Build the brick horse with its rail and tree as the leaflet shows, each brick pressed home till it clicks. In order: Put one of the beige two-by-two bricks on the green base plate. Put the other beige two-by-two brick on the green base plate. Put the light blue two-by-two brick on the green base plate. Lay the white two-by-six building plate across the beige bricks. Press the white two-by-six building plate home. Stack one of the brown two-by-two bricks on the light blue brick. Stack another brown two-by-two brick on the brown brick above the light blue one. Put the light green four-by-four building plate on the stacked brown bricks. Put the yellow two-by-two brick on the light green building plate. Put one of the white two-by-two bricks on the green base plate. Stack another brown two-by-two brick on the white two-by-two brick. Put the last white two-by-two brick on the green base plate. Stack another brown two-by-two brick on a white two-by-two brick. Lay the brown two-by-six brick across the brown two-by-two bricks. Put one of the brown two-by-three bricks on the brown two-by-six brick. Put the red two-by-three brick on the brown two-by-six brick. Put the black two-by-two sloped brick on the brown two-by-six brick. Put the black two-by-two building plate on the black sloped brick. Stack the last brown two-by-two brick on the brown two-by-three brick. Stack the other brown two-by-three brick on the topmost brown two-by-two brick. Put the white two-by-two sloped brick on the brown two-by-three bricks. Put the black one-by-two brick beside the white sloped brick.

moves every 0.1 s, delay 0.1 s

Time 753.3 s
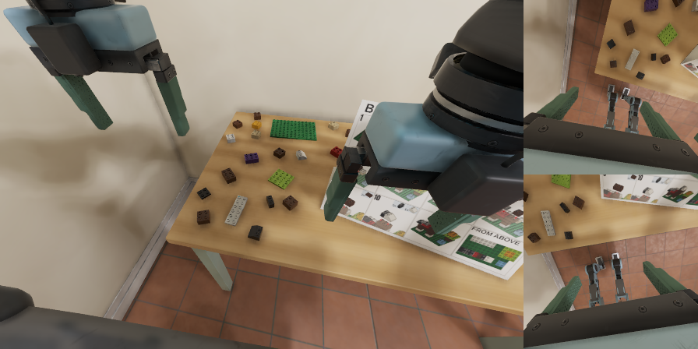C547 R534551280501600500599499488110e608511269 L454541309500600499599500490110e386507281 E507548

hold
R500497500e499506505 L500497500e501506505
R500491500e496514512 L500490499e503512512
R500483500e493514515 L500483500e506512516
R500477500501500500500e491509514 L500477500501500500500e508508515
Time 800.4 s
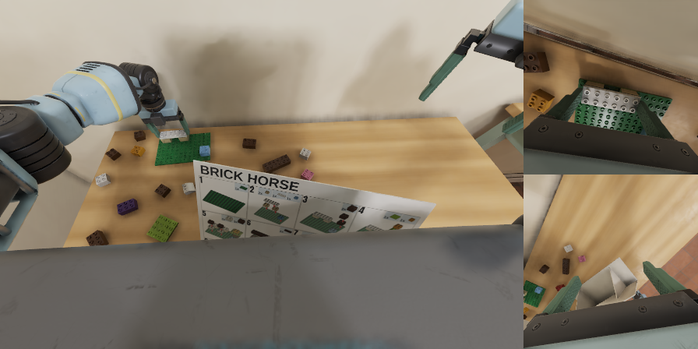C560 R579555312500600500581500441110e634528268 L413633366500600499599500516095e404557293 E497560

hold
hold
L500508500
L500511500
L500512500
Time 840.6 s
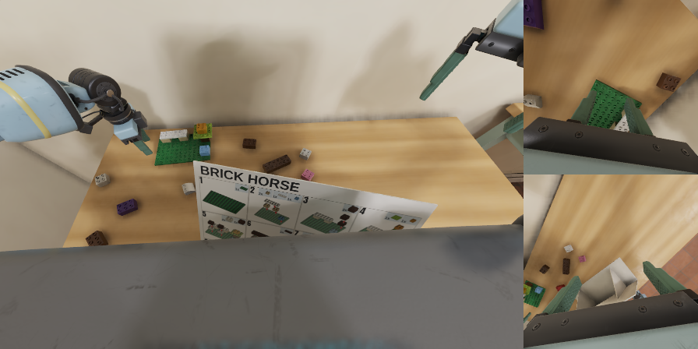C560 R579554312500600500581500441110e635528268 L401625345500600500457500590050e377547276 E497560

hold
B499502502
B496508508
B492517516
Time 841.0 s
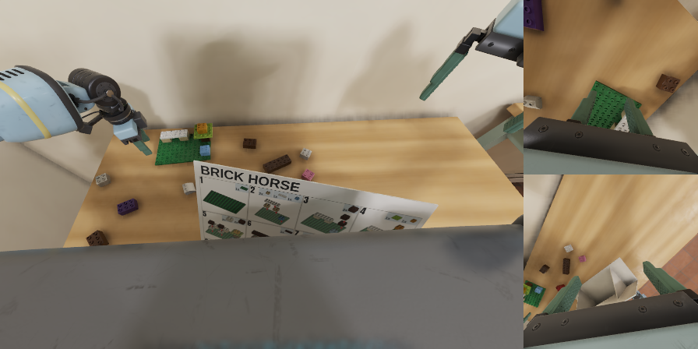C560 R579555312500600500581500441110e635528268 L400625345500600500457500591050e377547276 E497560

L498501499500499500500 B488524523
B485528528
L499500499 B484529529
B486528527
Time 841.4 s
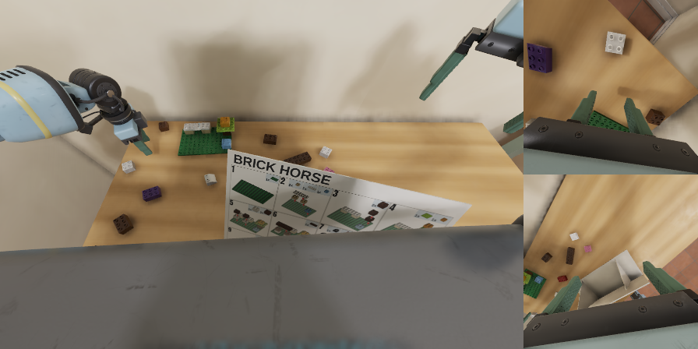C560 R579554312500600500581500441110e637528267 L401626345500600500457500590050e380547278 E497560

B489522522
B493514514
B497506506
hold
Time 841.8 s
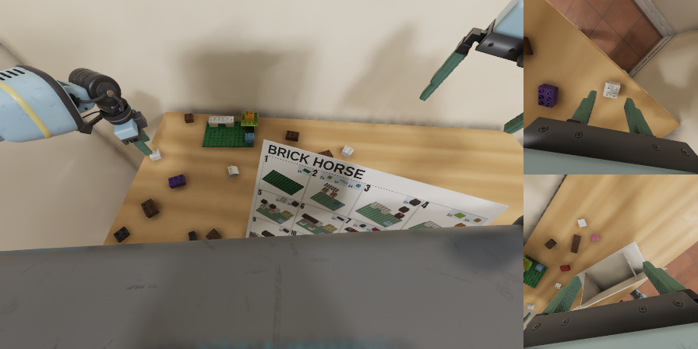C560 R579554312501600500581499441110e636528268 L401626346500600500457500590050e378547276 E497560

hold
hold
hold
hold
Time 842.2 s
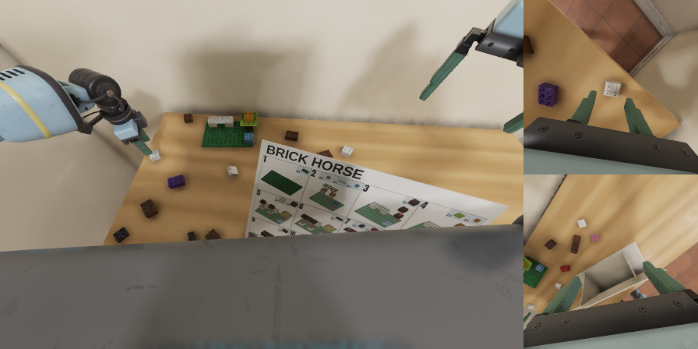C560 R579554312500600500581500441110e634528268 L401625345500600500457500590050e377547276 E497560

hold
hold
L499509501
L498517501
L498523501
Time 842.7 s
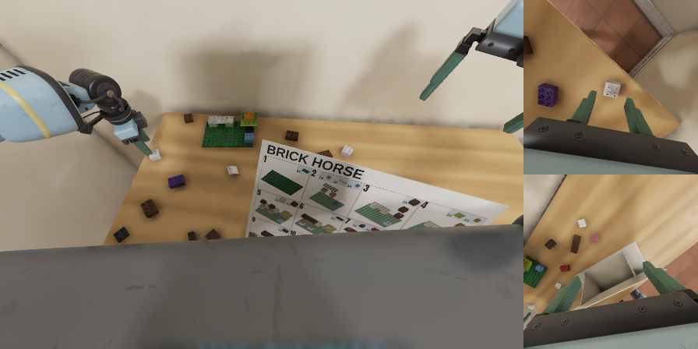C560 R579554312500600500581500441110e634528268 L400627346500600500457500590050e377548276 E497560

L499523502
L500520501
L501513500
L500506500
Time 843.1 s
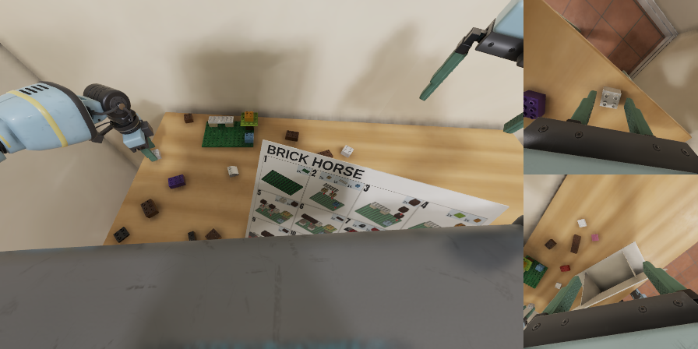C560 R579554312500600500581500441110e635528268 L400636346500600500457500590050e380553277 E497560

L500502500
hold
hold
L500500500500500499460
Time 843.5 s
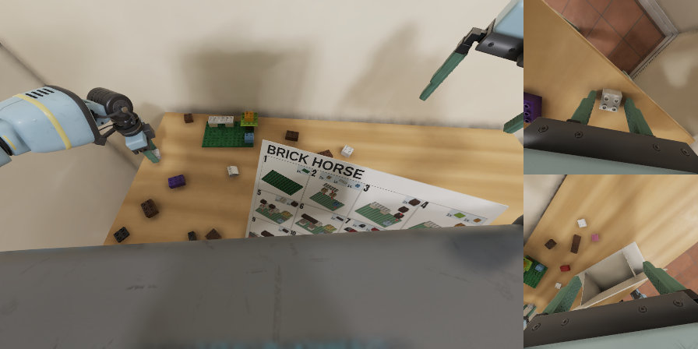C560 R579554312500600500581500441110e635528268 L400638346500600500457500590050e380554278 E497560

L500500500500500499460
L499500500500500500460
L500500500500500500469
L501498500
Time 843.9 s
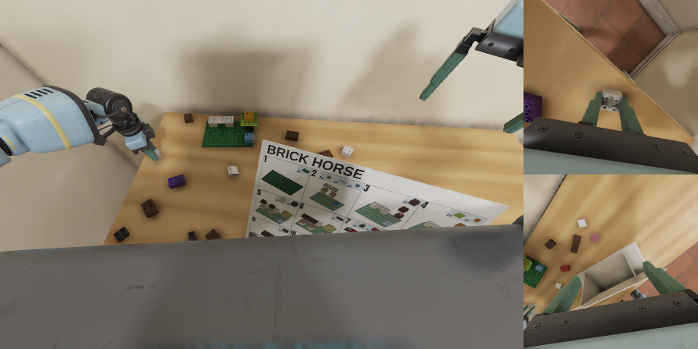C560 R579554312500600500581500441110e635528268 L400638346500600500457500590031e380554277 E497560

L503487501
L508476503500501500500
L522475508500505500500
L536481513500508501500
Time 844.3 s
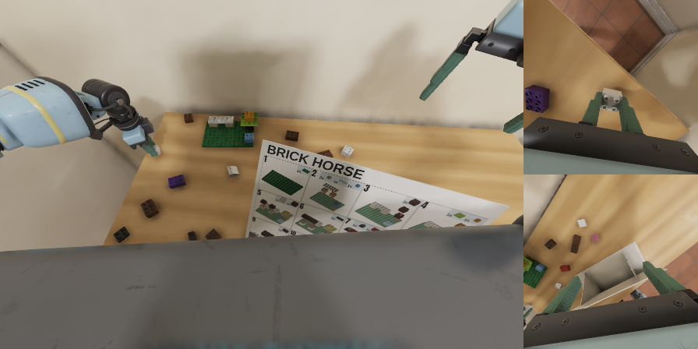C560 R579554312500600500581500441110e635528268 L403631347501600500458500591030e380551277 E497560

L545488518500511501500
L547494518500512500500
L547498518500513500500
L546499517500513500500e537500521
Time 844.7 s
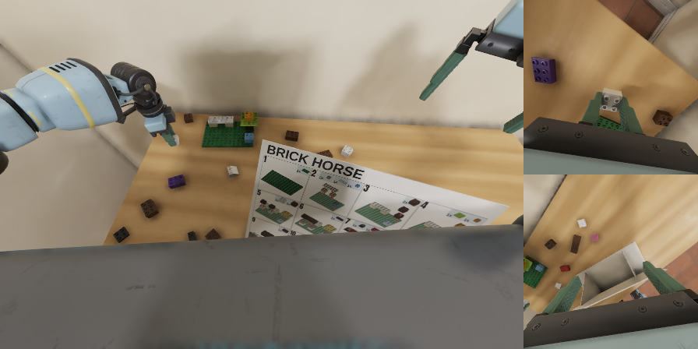C560 R579554312500600500581500441110e634528268 L421627355500600500473500596030e390550286 E497560

L547499518501513500500
L546501518501512500500
L539507515500510500500
L530513511500508500500
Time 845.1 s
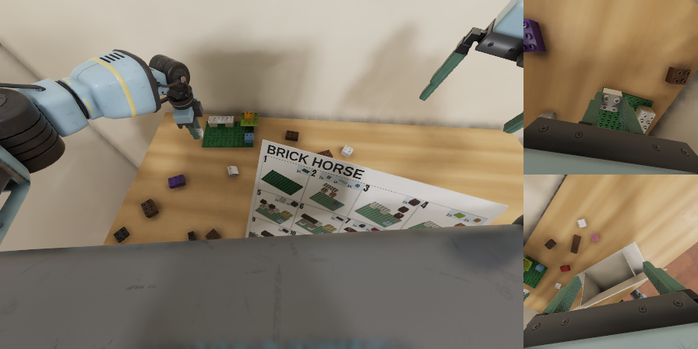C560 R579554312500600500581500441110e634528268 L441627363500600500492500600030e406551295 E497560

L516513506
L506510503501502500500
hold
hold
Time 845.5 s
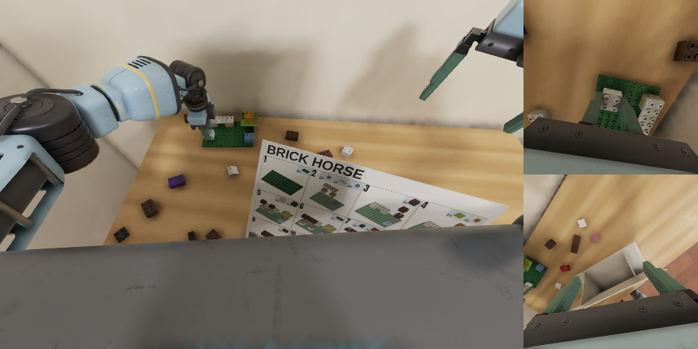C560 R579554312500600500581500441110e635528268 L447632365500600500498500600030e417555298 E497560

hold
hold
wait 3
L500504501499500499500
L500508501
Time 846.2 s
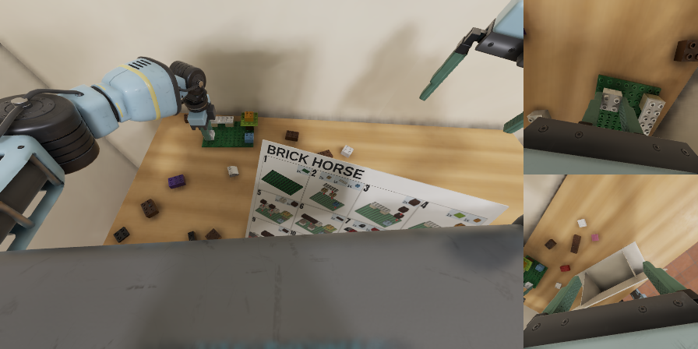C560 R579554312500600500581500441110e635528268 L447632365500600501498499600030e417555298 E497560

L500508501
L500505501
L499504500
L500504500
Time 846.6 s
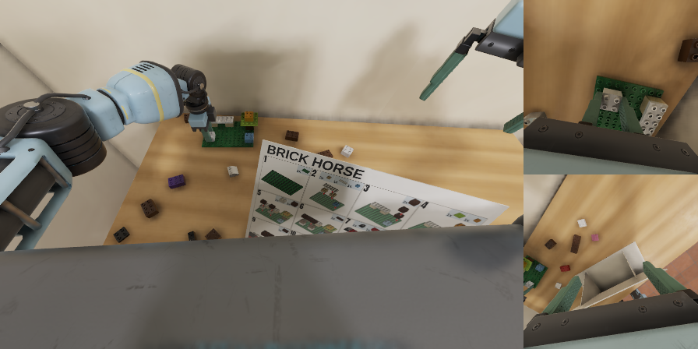C560 R579554312500600500581500441110e635528268 L447635366501600500498500600030e419557298 E497560

L500507500
L500511500
L500511500
L500508500
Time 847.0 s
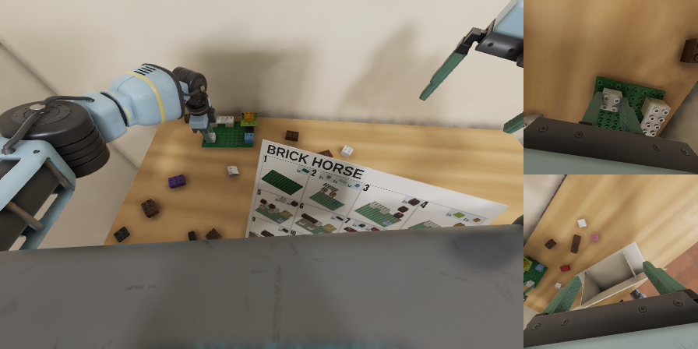C560 R579554312500600500581500441110e634528268 L447636366501600500498500600031e420558298 E497560

L500505500
L500502500
hold
L500501500
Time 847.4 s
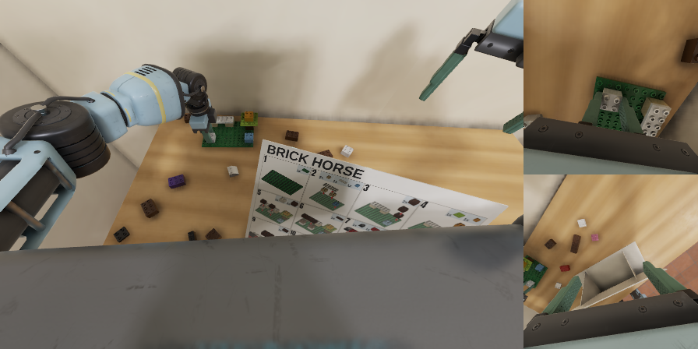C560 R579554312500600500581500441110e635528268 L447636366501600500498500600030e419558298 E497560

hold
hold
L500501500500500500520
hold
hold
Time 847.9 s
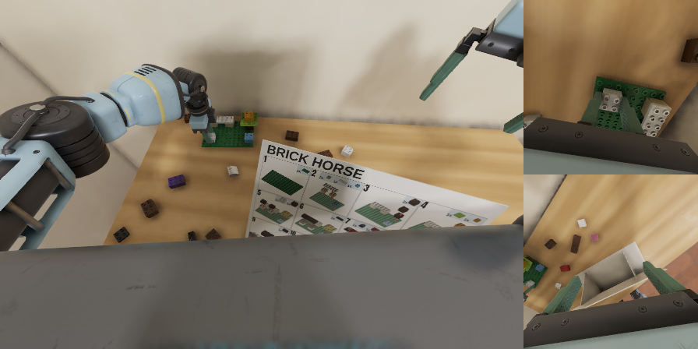C560 R579554312500600500581500441110e635528268 L447636366501600500498500600040e419558298 E497560

hold
L500493497500499500500
L501479493
L502473484500497500500
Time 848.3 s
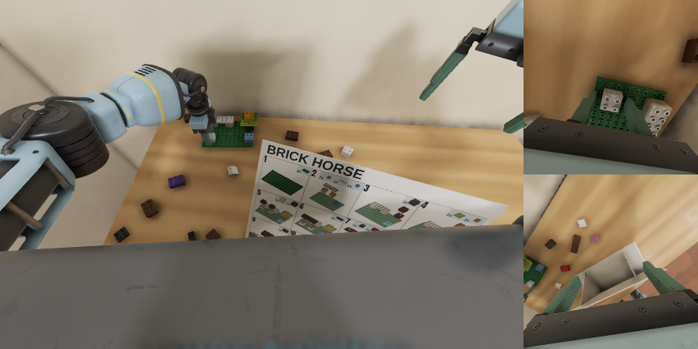C560 R579554312500600500581500441110e634528268 L447636365501600500497500600050e418558297 E497560

L505479470500494500500
L506487458499491500500
L507492452499489500500
L507496448499487500500e469490487
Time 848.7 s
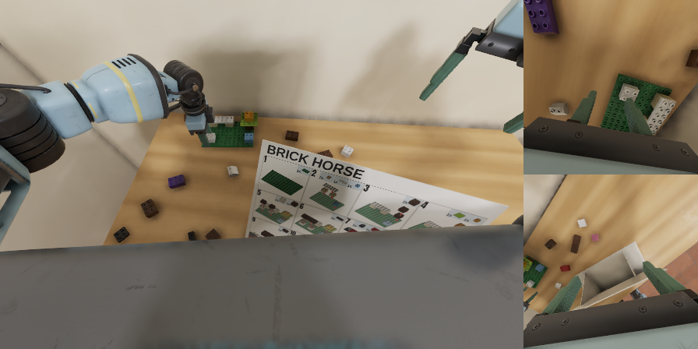C560 R579554312500600500581500441110e635528268 L449626354501600500489500599050e405550294 E497560

L508498447500486500500e474491488
L508499446499485500500
L509498446499484500500
L508499446499484500500
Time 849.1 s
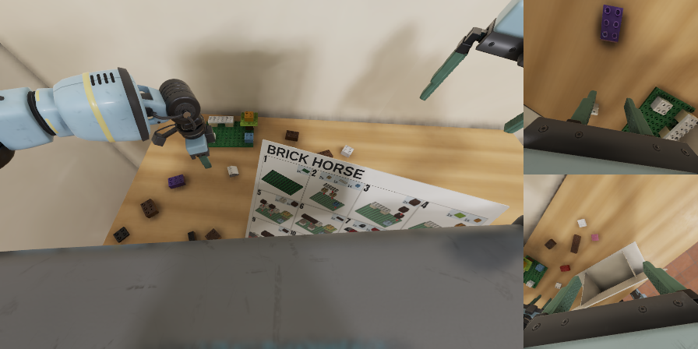C560 R579554312500600500581500441110e635528268 L453625332501600501469500595050e393547289 E497560

L508499447499484500500
L508499447499484500500e490500493
L508498447499485500500e494500495
L508498446500485500500e497502497
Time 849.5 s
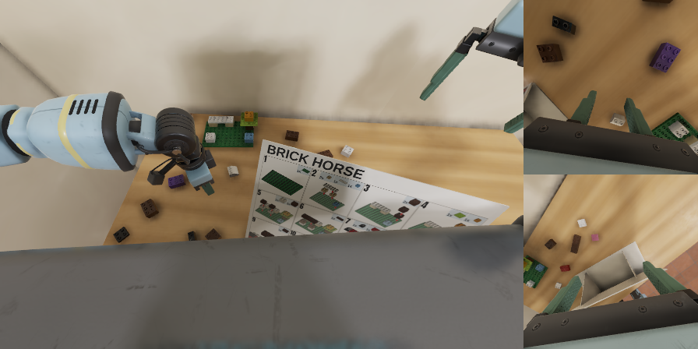C560 R579554312500600500581500441110e635528268 L457624309501600500448500585050e387547284 E497560

L509500446499486500500
L508502449499487500500
L507508456499489500500
L505513466499491500500
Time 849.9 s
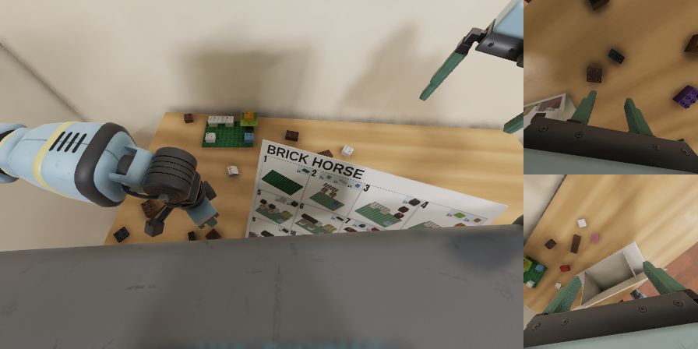C560 R579554312500600500581500441110e635528268 L461624286501600500431500573050e386550284 E497560

L503513482
L501509494500498500500
L500505500
hold
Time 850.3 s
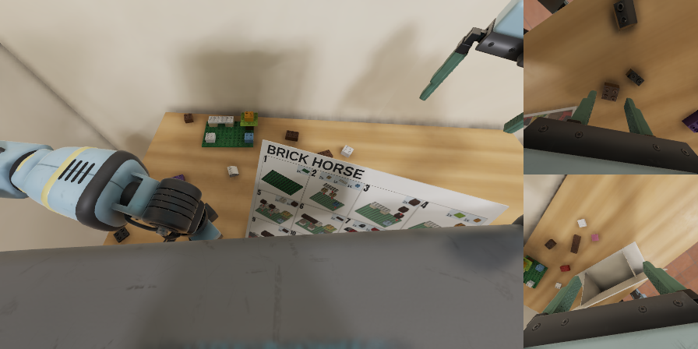C560 R579554312500600500581500441110e635528268 L463628277501600500426500567050e388556284 E497560

hold
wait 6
L501500500
L501500501
hold
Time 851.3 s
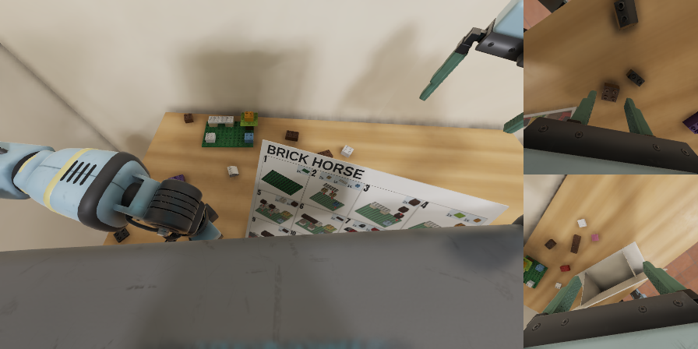C560 R579554312500600500581500441110e635528268 L463629277501600500425500567050e388556284 E497560

hold
L500501500
L501510501
L502519501e506507502
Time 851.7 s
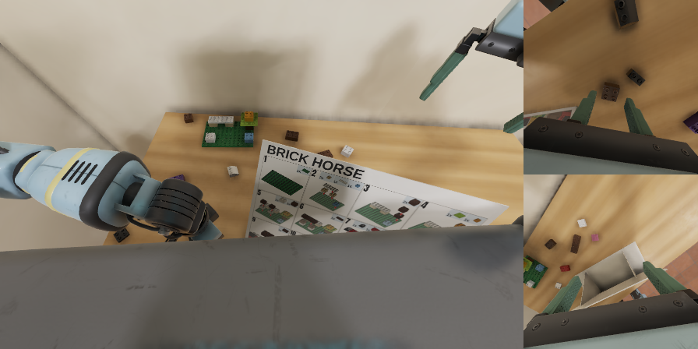C560 R579554312500600500581500441110e635528268 L463629277501600500425500567050e388556284 E497560

L501520501e505508501
L500515501
L500509500
hold
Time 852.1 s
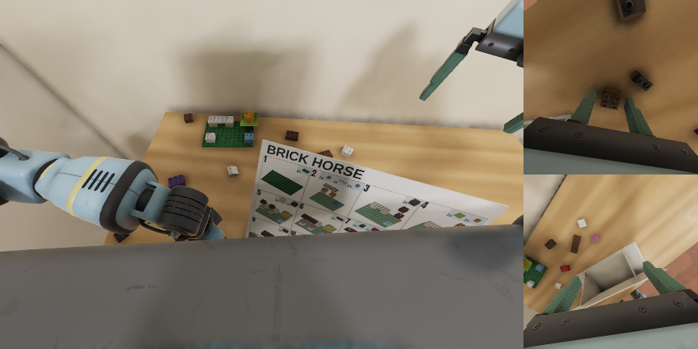C560 R579554312500600500581500441110e635528268 L463637277500600500425500567050e390560284 E497560

hold
hold
L500500500500501500460
L500500500500501500460
L500500500500500500460
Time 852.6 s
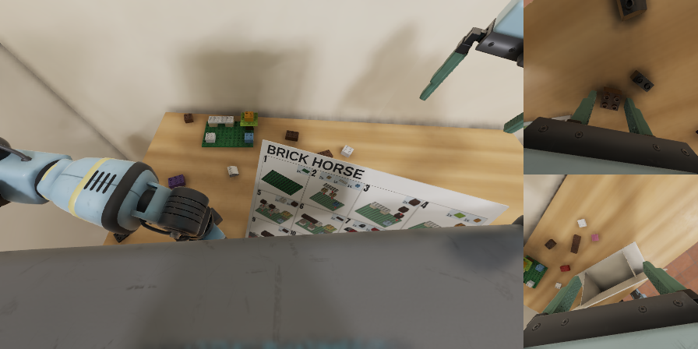C560 R579554312500600500581500441110e635528268 L464637277501600500426500567043e390560284 E497560

L500500500500499500464
hold
hold
L499493501
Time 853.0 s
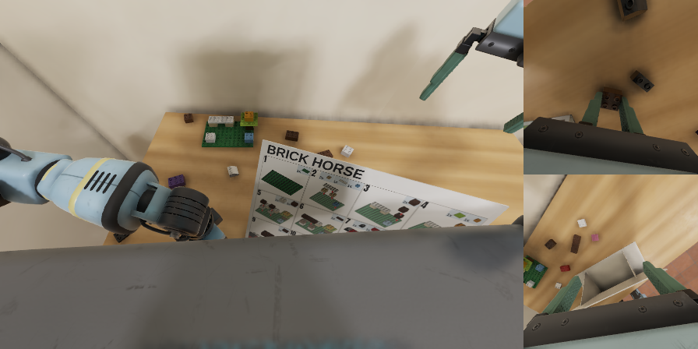C560 R579554312500600500581500441110e635528268 L464637277501600500426500567030e390560284 E497560

L496481502
L488474508500502500500
L477474516500505501500
L467478522500507501500
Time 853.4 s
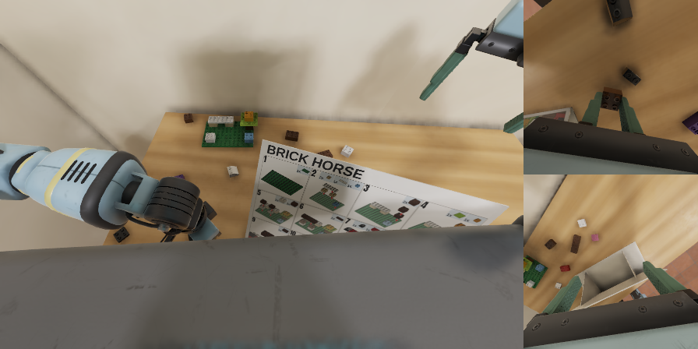C560 R579554312500600500581500441110e634528268 L460629280501600500427500568030e387556283 E497560

L463484525500508500500
L462488526500509500500e472479474
L461490527500510500500
L461490527500509501500
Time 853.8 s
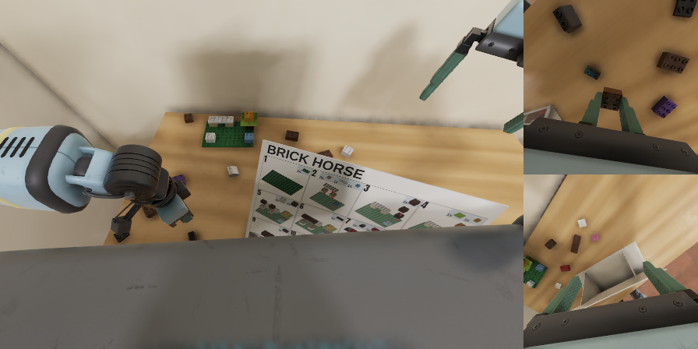C560 R579554312500600500581500441110e635528268 L444622290500600500436500577030e374546272 E497560

L461491527500509501500
L466492524500508500500
L474494518500505500500
L484495511500503500500
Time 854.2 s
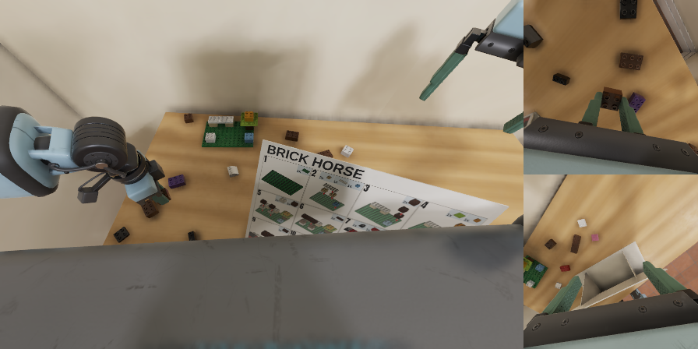C560 R579554312500600500581500441110e635528268 L428619301501600500446501584030e366542262 E497560

L493498505
hold
hold
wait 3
B503496494
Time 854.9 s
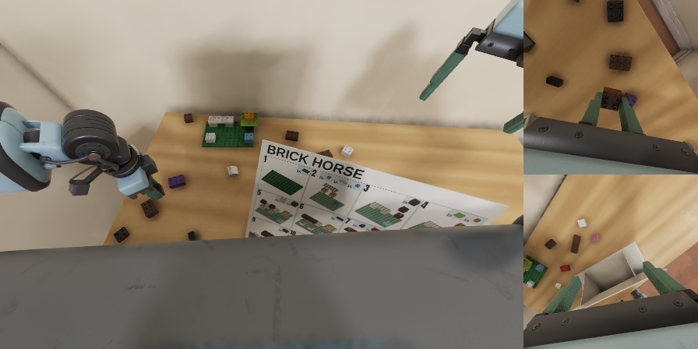C560 R579554312500600500581500441110e635528268 L425618302500600500447501585030e365541260 E497560

B507488484
B511480473
L503499501500500501500 B514474464
B516469457
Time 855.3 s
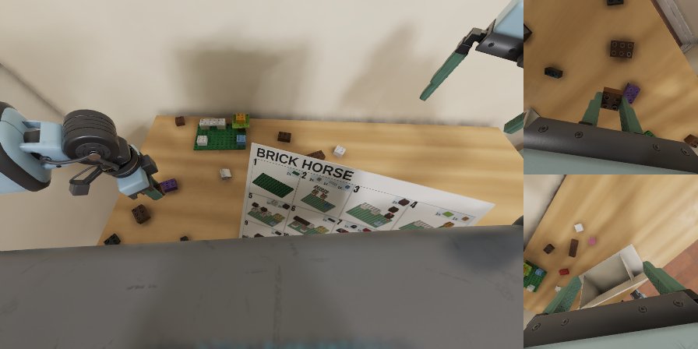C560 R579554312501600500581499441110e635528268 L425618303501600500447501585030e365541260 E497560

B517467455
L500500500 B517468456
B516471460
B513476466
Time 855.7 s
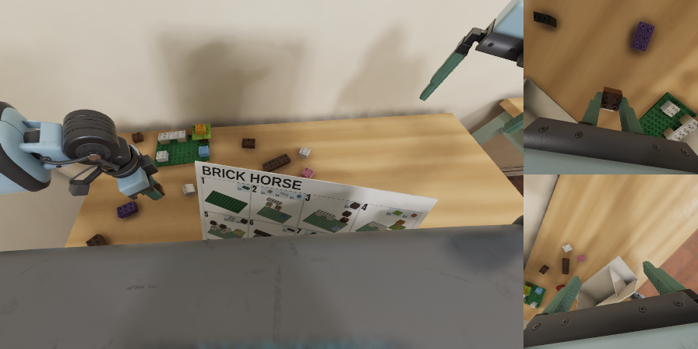C560 R579554312500600500581500441110e634528268 L425618302500600500447500585030e365541260 E497560

B510483475
B505491487
hold
hold
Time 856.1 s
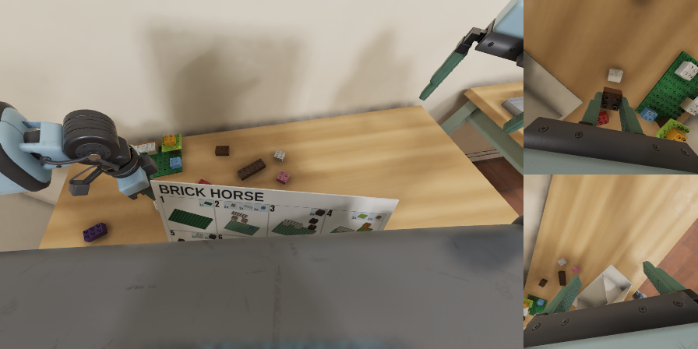C560 R579555312500600500581500441110e634528268 L425618302500600500447500585030e364541259 E497560

hold
hold
hold
hold
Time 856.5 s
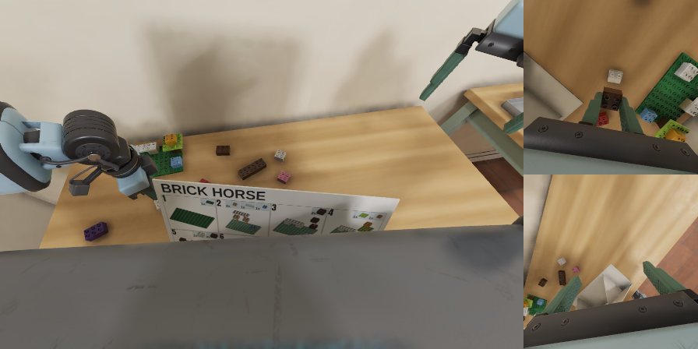C560 R579554312500600500581500441110e635528268 L425618302500600500447500585030e365541260 E497560

hold
L490501509500502500500
L479503520500505499500
L468504526500507499500
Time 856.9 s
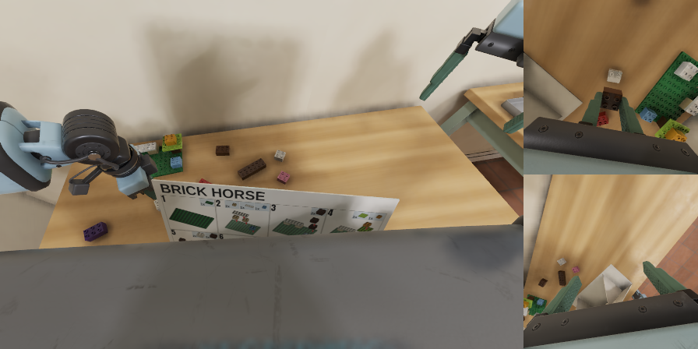C560 R579554312500600500581500441110e634528268 L424618304500600500448500586030e365541260 E497560

L462504528500508500500
L459504529501509501500
L458504529501509501500
L459505529500509500500e501499502
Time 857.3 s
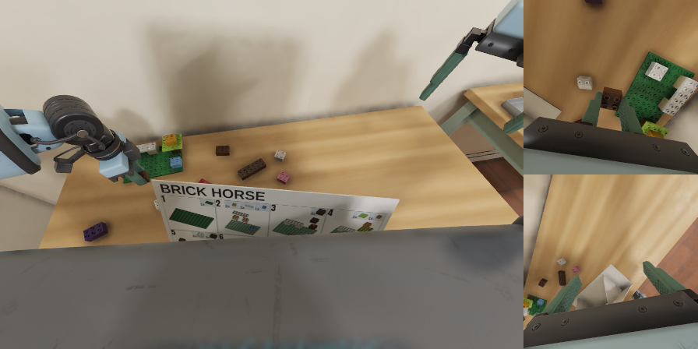C560 R579554312500600500581500441110e635528268 L408620315501600500459501591030e363542257 E497560

L460507528500509500500
L466513525501508500500
L474517519501506500500
L486515510
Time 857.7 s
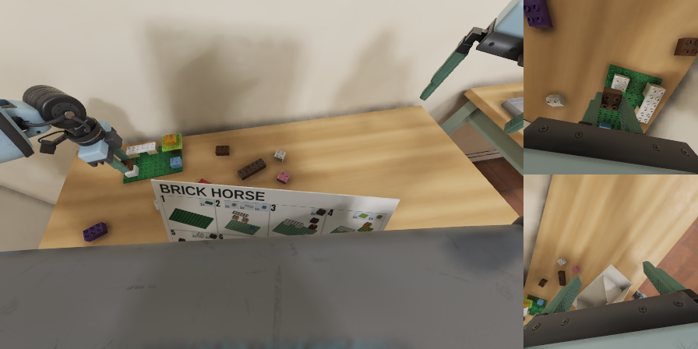C560 R579554312500600500581500441110e635528268 L391623326501600499470501595030e364543259 E497560

L495510503500501501500
L500505500
hold
hold
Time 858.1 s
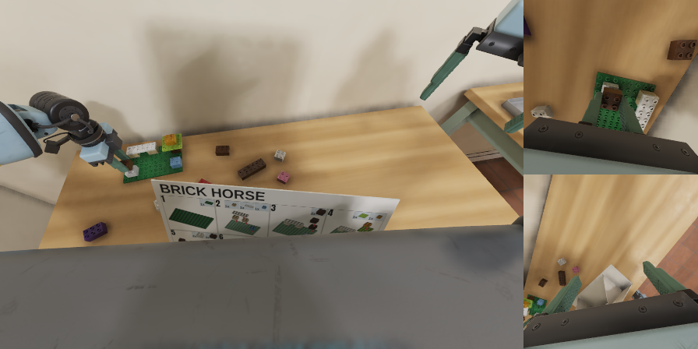C560 R579554312500600500581500441110e634528268 L387628329500600499473501596030e365545261 E497560

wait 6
L499500500
hold
hold
hold
